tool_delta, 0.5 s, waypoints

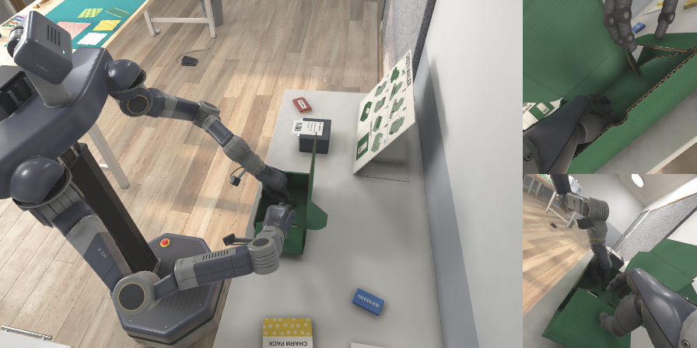R -29 886 593, 9 92 37, 21 -39 90, 41, tips 14 23 122, 21 78 125, 4 78 125, -12 79 122, -28 81 110. L -28 969 752, 7 100 -3, -94 8 32, 0, tips 32 -79 94, 28 -111 121, 5 -40 64, -10 -38 59, -22 -37 55. Base. Camera 973, -6 74 67, 100 8 0

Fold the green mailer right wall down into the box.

R501505515496501499490t503508501i500500501m500501500r500500500l500500500 L501504516491499502500t500501500i503515504m500500500r500501500l500500501 B500500501
